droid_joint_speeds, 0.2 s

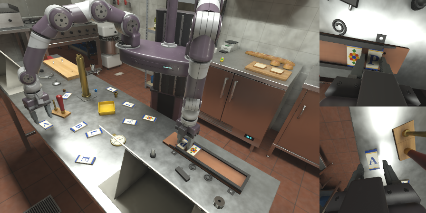R joints 33 66 21 62 1 31 71, 460 -442 50, -1 1 -100, -97 24 1, 54. L joints 10 33 66 86 4 -5 -34, 307 233 28, -1 0 -100, -35 -94 0, 43. Torso joints 907. Base. Camera 943 322 639, -79 -27 -55, -37 93 6

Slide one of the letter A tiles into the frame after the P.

[0.01, 0.29, -0.02, -0.20, 0.00, -0.07, -0.01, 0.42, 0.00, 0.00, 0.00, 0.00, 0.00, 0.00, 0.00, 0.54, 0.000, 0.000, 0.000, 0.00]
